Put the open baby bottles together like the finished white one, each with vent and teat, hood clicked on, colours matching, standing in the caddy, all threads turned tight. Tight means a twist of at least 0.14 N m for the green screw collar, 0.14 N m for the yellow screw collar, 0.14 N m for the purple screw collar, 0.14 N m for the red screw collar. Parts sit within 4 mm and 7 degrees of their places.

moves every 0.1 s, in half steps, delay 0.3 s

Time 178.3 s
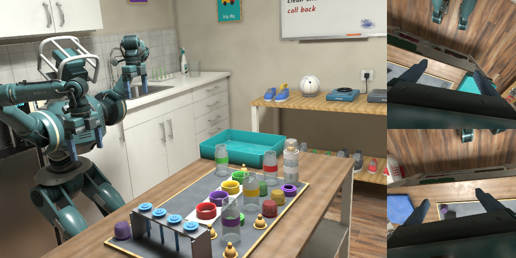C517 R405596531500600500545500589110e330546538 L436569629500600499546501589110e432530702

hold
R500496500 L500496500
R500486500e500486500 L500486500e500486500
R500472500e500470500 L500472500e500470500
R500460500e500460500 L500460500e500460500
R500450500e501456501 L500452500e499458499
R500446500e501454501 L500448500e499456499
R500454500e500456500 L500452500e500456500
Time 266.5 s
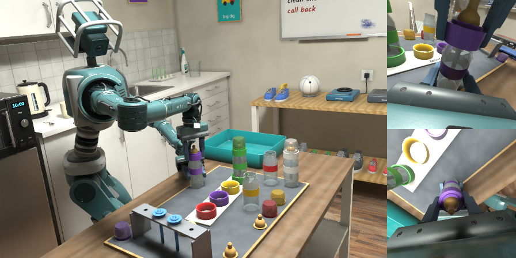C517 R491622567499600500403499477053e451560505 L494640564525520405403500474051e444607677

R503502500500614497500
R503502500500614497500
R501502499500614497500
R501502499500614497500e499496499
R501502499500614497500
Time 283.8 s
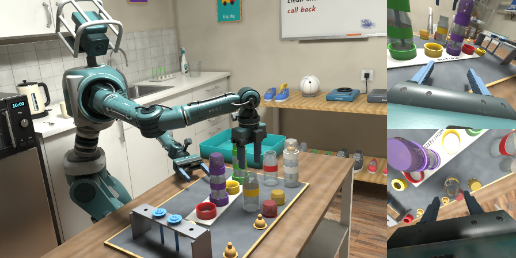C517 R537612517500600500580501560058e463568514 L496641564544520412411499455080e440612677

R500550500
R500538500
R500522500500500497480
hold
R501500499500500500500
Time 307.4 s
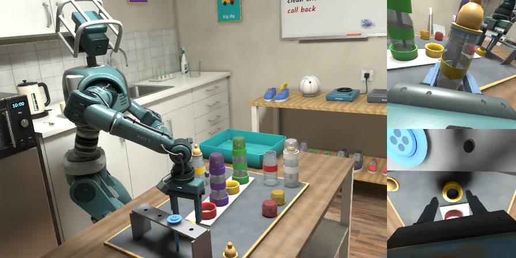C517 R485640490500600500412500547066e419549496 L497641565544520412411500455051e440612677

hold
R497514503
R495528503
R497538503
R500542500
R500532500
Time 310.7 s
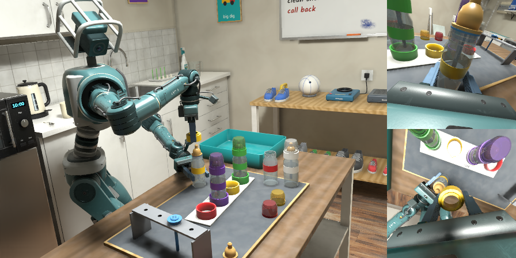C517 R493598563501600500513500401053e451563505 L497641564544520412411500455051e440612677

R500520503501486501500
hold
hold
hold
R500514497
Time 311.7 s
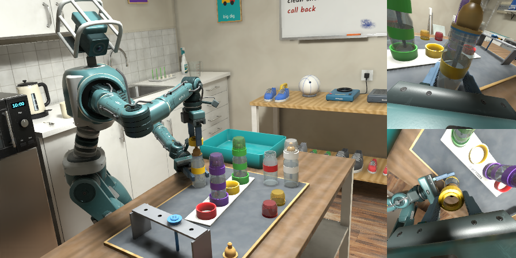C517 R494610568500600500539500408053e453566506 L497641564544520412411500455051e440612677

R500524500499500499500
R500518500499504499500
R500510500500526500500
R501504499500550500500
R500504500501578499500 L500500500
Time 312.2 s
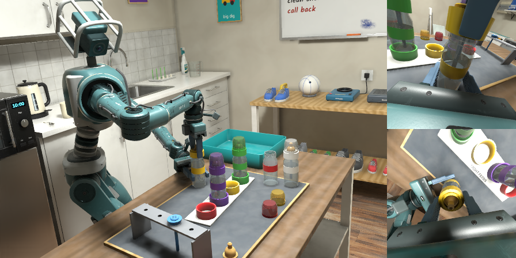C517 R494620568500600500538500408053e452567506 L497641564544520412411500455051e440612677

R500504500501600499500
R501504501500610500500
R501504501500612500500
R501504501501614499500
R501504501501612499500e500498500
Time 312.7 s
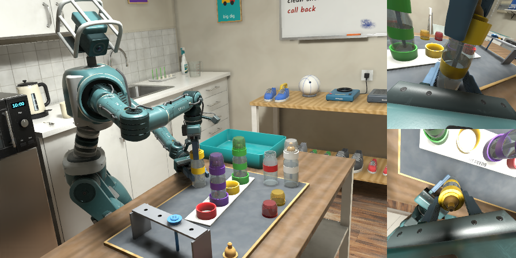C517 R493620568500600500475500403053e452568506 L497641564544520412410500455051e440612677

R501504501501614499500
R503504500500612497500
R503504500500612497500
R503504500500612497500
R503504500501614496500
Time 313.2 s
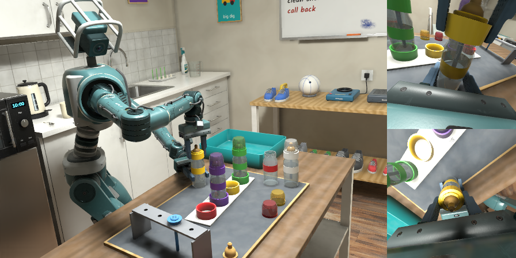C517 R494620569500600500404500473053e452568506 L497641564544520412411500455051e440612677

R503504500501612496500e497494497
R503504500500612497500
R503504500500614497500
R501506499500612497500
R501506499500612497500
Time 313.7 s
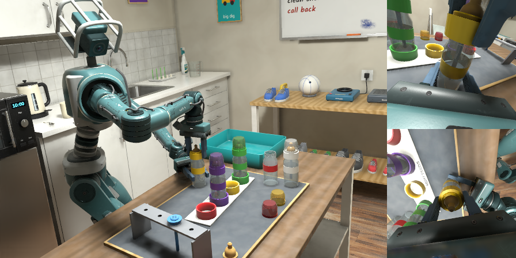C517 R494620569500600500427500569053e453568506 L497641565544520412411500455051e440612677

R501506499500614497500
R501506499499614499500
R500506497500612500500
R500506497501612499500
R500506497501612499500
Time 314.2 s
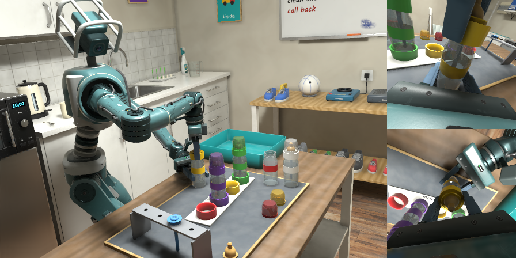C517 R494621568501600499532500595053e452569506 L497641565544520412411499455051e440612677

R500506500500610500500e500496497
R500504500500592500500
R500506500501568499510
R500504500501536499500
R501502499500514500500
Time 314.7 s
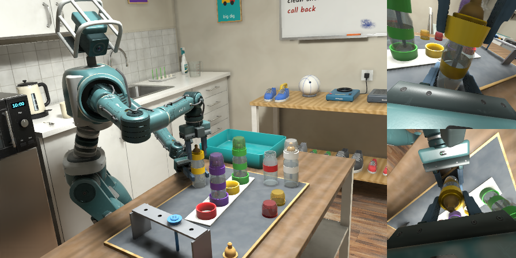C517 R494621568500600499594500533053e452569506 L497641565544520412411500455051e441612677

hold
hold
hold
R500500500500474500500
R500500500500446500500
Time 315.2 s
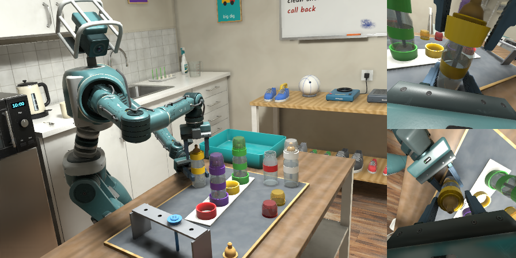C517 R494621568500600500599500510063e452569506 L497641564544520412411499455051e440612677

R501500501500420500500
R501500501500400500500
R500500503499390501500
R499500501499390501500
R500500500499390501500
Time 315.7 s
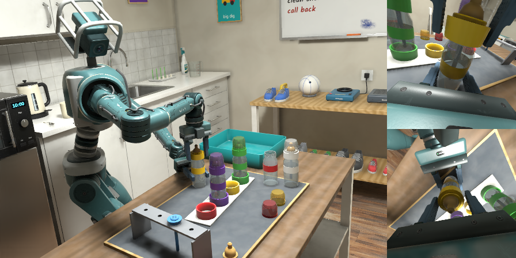C517 R494621568501600500579500561063e452569506 L497641564544520412411499455051e440612677

R500500500500390500500
R500500503500388500500
R499500501499390501500e503496503
R499500501499388501500
R499500501499390501500
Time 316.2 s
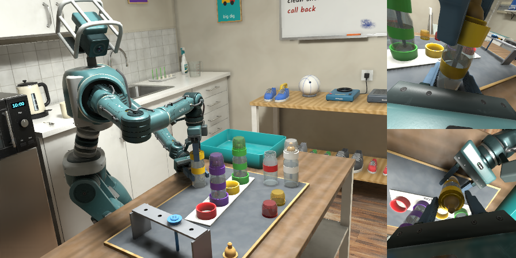C517 R494621568501600500478500597063e452569506 L497641564544520412411499455051e440612677

R499500501500388500500
R500500500500388500500
R500500500499390501500
R500500500499388501500
R499500499499388501500
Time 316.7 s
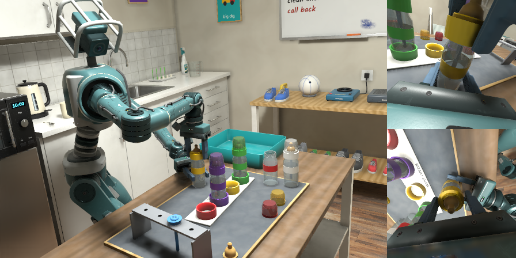C517 R494621569501600500405501530063e452569506 L497641564544520412411500455051e440612677

R499500499500390500500e499492499
R499500499500390500500
R499500499499388501500
R499500499499388501500
R500500500500390500500
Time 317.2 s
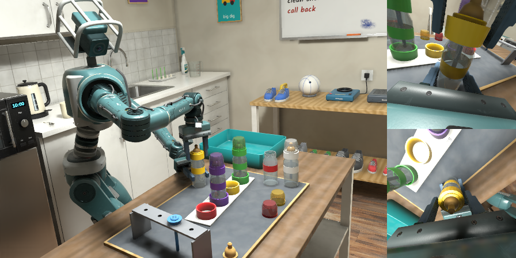C517 R494621568501600500419501442063e452568506 L497641564544520412411499455051e440612677

R501500499500390500500
R501500499499392501500
R500500500499410501500
R500500500500434500485
R499500499500464500500
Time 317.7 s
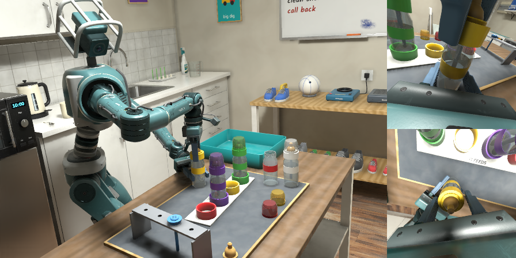C517 R494621568500600500508500400063e452568506 L497641564544520412411499455051e440612677

R499500499500488500500
hold
R500500500
R500500500500500500493
R500500500500500500504
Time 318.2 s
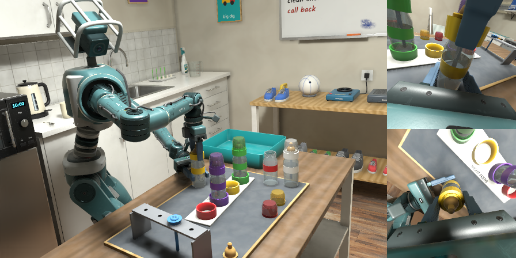C517 R494621568501600500538500408053e452568506 L497641564544520412411500455051e440612677

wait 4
R500502500500524500500
R500502500500554500500
R500502500500582500500e503496503
R500502500500604500500
R499502501501614499500
R499502501501616499500
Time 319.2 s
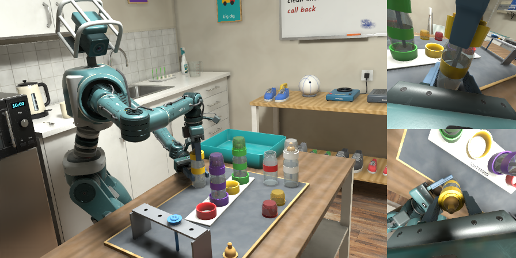C517 R494621568500600500503500400053e452568506 L497641564544520412410500455051e440612677

R501502501501616499500
R501502501501616499500
R501502501501616499500
R503502503503616497500
R503502503501616496500e500496500
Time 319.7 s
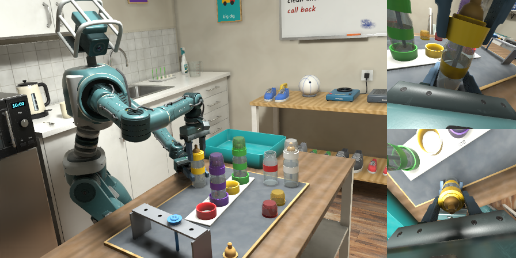C517 R494622568500600500409500459053e452568506 L497641564544520412410500455051e440612677

R501502501501616496500
R503502500501616496500
R503502500500618497500
R504502498500618497500
R504502498500616497500
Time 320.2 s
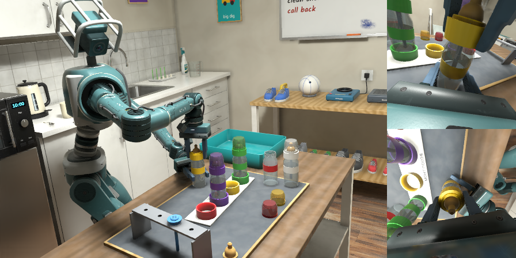C517 R494622569500600500415500552053e452569506 L497641565544520412411500455051e439612677

R503502497500616497500
R503502497500616497500
R501502499499616499500e500494497
R501502499499614499500
R501502499499600499500
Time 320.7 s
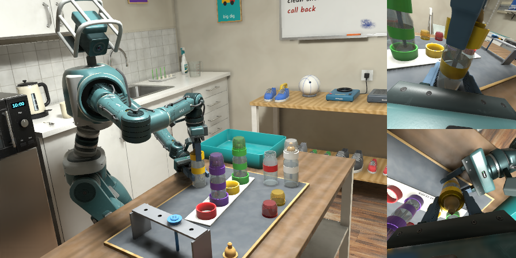C517 R494622568500600501506499600053e452569506 L497641565544520412411500455051e440612677

R500502497499582499500
R500502497499564499500
R501502499499550499500
R501502499499544499500
R501502499500542500500
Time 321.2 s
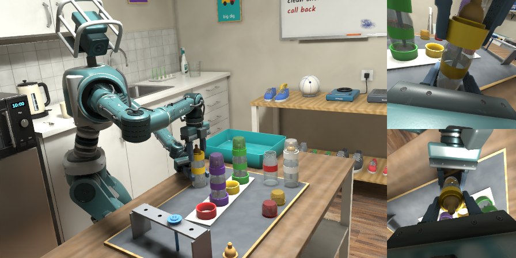C517 R494622568500600500581500558053e452569506 L497641564543520412410499456051e440612677

R500500500500498500500 L500500500500500500500
hold
hold
hold
hold
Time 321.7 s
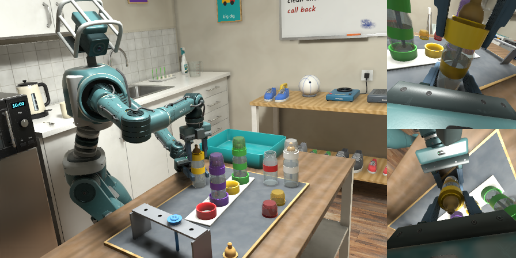C517 R494622568500600499587500549053e452569506 L497641564543520412410499456051e440612677

R499500501500498500510
R499500501500498500509
hold
hold
hold
R501488499
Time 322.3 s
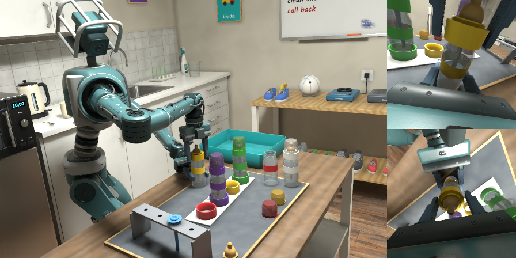C517 R494622568500600499587500549062e452569506 L497641564543520412410499456051e440612677

R501472499500498500500
R504442498497492497500
R507412495496486496500
R523408483493484496500
R544424469493484496500
R568462454493482496500
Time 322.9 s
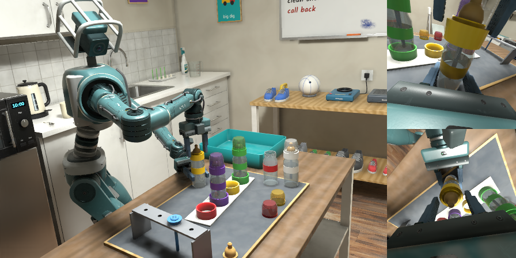C517 R495613568502600498585500553062e454567507 L497641564543520412410499456051e440612677

R587502441494482495500
R596530435493482493500
R594546437493480493500
R594552437493480493500
R594554437491480492500
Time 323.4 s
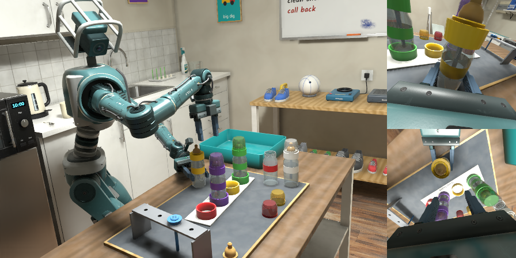C517 R511602556507599493575500566062e457567509 L497641564543520412410499456051e440612677

R594554437492480491500e519512517
R594552437492480491500e525510523
R594552437492480491500
R593556438495480490500
R585564444495480490500
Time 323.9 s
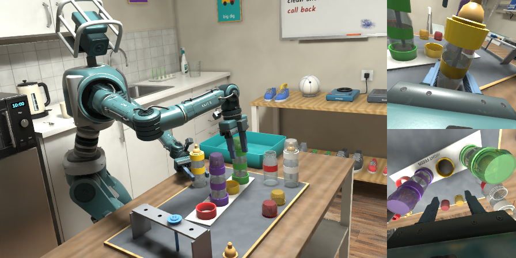C517 R537615540515598488562500579062e463570514 L497641564543520412410499456051e440611677

R575568452495482490500
R553562464494486492500
R527548481495490493500
R511530494
hold
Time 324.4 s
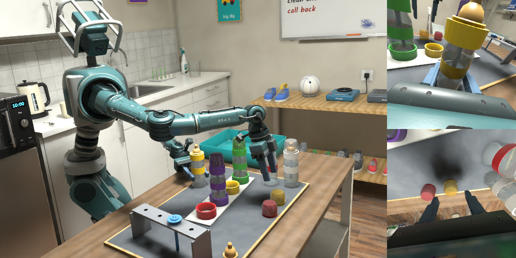C517 R560632525525596488546500589062e472576525 L497641564543520412410499456051e440611677

hold
hold
R498518496
R497534495
R497548497
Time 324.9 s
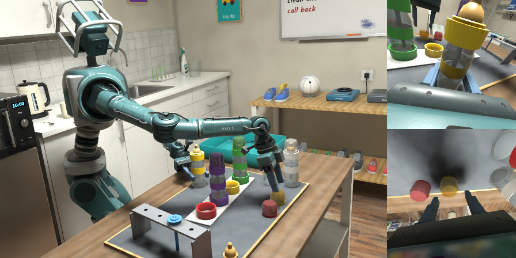C517 R562635524527596487545500590062e472577526 L497641564543520412410499456051e440612677

R499552499
R499542499
R500524500500498500480
R500510500
hold
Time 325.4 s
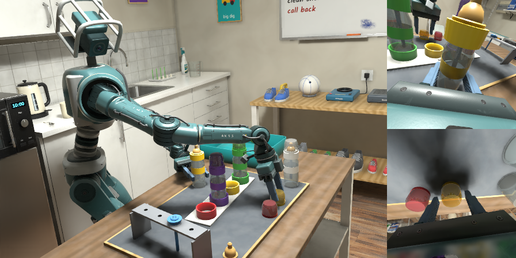C517 R561647523527596487545500589062e473582528 L497641564543520412410499456051e440611677

hold
R500496500
R500482500500502500500
R501464499500504500495
R500434500500510500500
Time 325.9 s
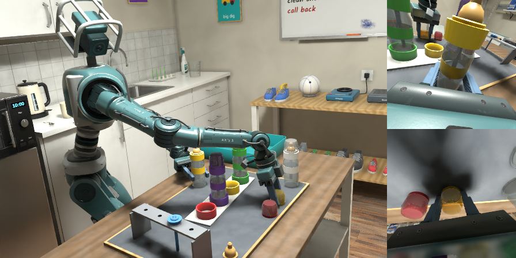C517 R561648523527596487544500590046e473582529 L497641564543520412410499456051e440612677

R493406505500514500500e496458475
R480392514500518500500
R462396525499520501500
R441410539499520501500
R426426549500520500500
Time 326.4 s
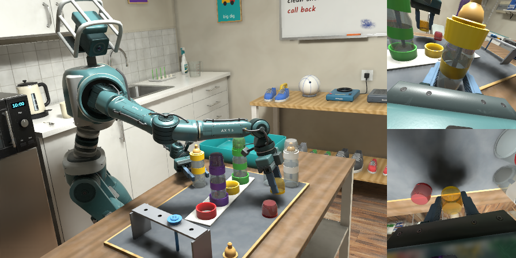C517 R560631524526595485551500586045e471574523 L497641564543520412410499456051e440612677

R414446557500520500500
R406462563501518501500
R403470566501518501500
R403472566501520501500
R403472566501520501500
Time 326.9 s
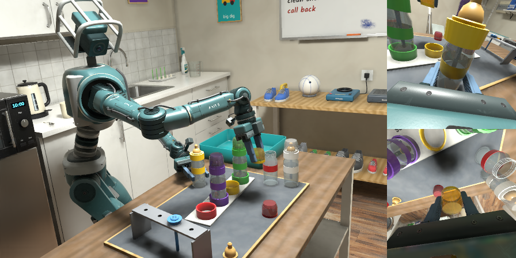C517 R541611536523595480566500575045e462569513 L497641564543520412410499456051e440612677

R403470566501520501500
R403472566500520503500e503490500
R405476568500520503500e513494509
R409486566501518501500e516488512
R415500558501516501500e516482512
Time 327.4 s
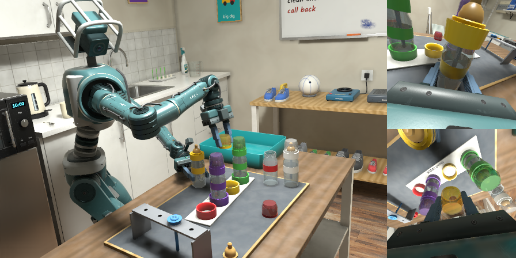C517 R515603553519595477578499562045e458567510 L497641564543520412410499456051e440612677

R443516540501512501500e512490508
R470526521501508501500
R489520509
hold
hold
